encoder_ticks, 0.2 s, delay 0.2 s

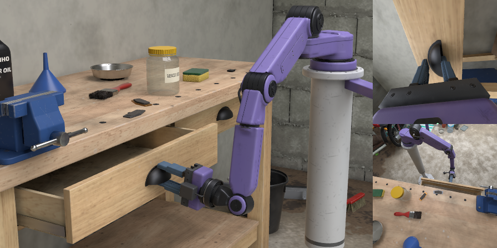R joints -28 -16 111 57 88 -99 -102, 516 150 770, 69 -70 17, 12 -12 -99, 33. Camera 796 1564 1266, -23 -94 -25, -97 24 -1
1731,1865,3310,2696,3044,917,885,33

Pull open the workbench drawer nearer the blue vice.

1639,1836,3311,2691,3158,887,882,0
